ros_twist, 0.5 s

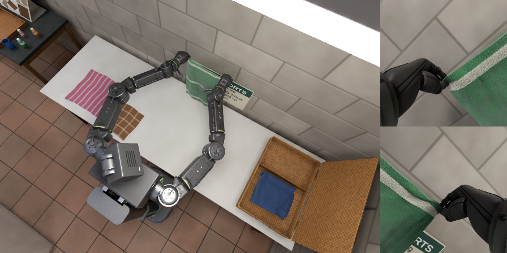R 811 -109 508, 61 3 -79, 79 4 62, 0, tips 14 40 101, 17 52 106, 4 40 102, -10 42 102, -23 43 92. L 811 159 510, 62 -4 -78, -78 4 -62, 0, tips 14 -42 101, 18 -49 106, 4 -39 103, -11 -40 102, -23 -42 92. Base. Camera 94 -281 1583, 30 16 -94, 54 -84 3

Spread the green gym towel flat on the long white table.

right_twist: {linear: {x: 0.000, y: 0.000, z: 0.000}, angular: {x: 0.00, y: 0.00, z: 0.00}}
right_gripper: {position: 0.000}
right_thumb: {thumb_x: 0.000, thumb_y: 0.000, thumb_z: 0.000}
right_index: {index_x: 0.000, index_y: 0.000, index_z: 0.000}
right_middle: {middle_x: 0.000, middle_y: 0.000, middle_z: 0.000}
right_ring: {ring_x: 0.000, ring_y: 0.000, ring_z: 0.000}
right_little: {little_x: 0.000, little_y: 0.000, little_z: 0.000}
left_twist: {linear: {x: 0.001, y: 0.000, z: 0.000}, angular: {x: 0.00, y: 0.00, z: 0.00}}
left_gripper: {position: 0.000}
left_thumb: {thumb_x: 0.000, thumb_y: 0.000, thumb_z: 0.000}
left_index: {index_x: 0.000, index_y: 0.000, index_z: 0.000}
left_middle: {middle_x: 0.000, middle_y: 0.000, middle_z: 0.000}
left_ring: {ring_x: 0.000, ring_y: 0.000, ring_z: 0.000}
left_little: {little_x: 0.000, little_y: 0.000, little_z: 0.000}
cmd_vel: {linear: {x: 0.000, y: 0.000}, angular: {z: 0.000}}
